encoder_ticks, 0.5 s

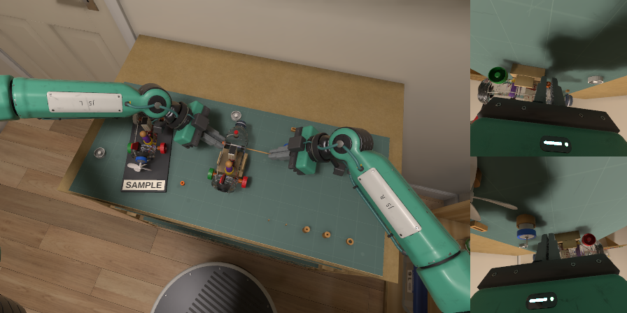R joints 64 11 -81 72 -77 60 -63, 579 144 43, -25 67 -70, -94 -35 0, 2. L joints 69 72 -97 109 -65 32 -58, 525 288 46, 24 -66 -71, 94 35 0, 9. Torso joints 702. Base. Camera 306 61 700, 29 24 -93, 58 -82 -3
2772,2172,1131,2868,1176,2726,1330,2,2831,2872,942,3284,1306,2415,1385,9,702,0,0,2048

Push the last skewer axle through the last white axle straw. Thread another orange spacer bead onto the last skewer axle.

2773,2159,1126,2867,1169,2719,1342,0,2832,2872,942,3284,1306,2415,1385,0,702,0,0,2048
